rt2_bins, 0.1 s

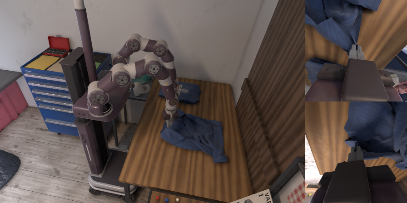R 439 -18 926, 1 1 -100, 93 38 1, 5. L 424 227 878, 0 -1 -100, -99 -11 0, 5. Base. Camera 476 -926 1865, -13 76 -64, 98 19 3

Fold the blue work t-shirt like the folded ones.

0 126 119 131 128 128 118 255 126 133 128 128 127 131 237 128 128 128
